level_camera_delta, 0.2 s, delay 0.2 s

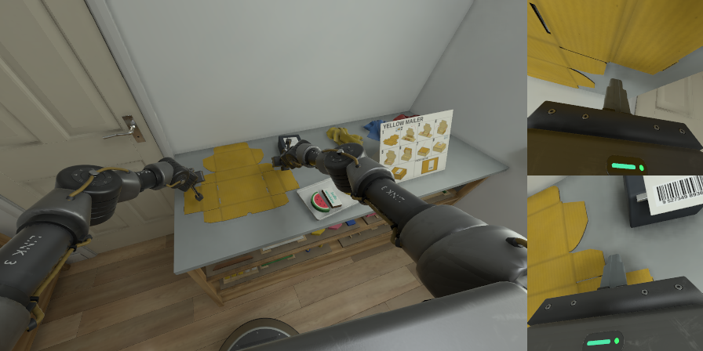R 79 658 718, -19 74 65, 97 6 22, 0. L -328 656 599, -19 74 65, -94 6 -34, 0. Base. Head -11 46. Camera 1512, 0 72 69, 100 0 0

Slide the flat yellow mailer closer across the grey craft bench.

R497519497501500500500 L504520499501500500500 B500500500
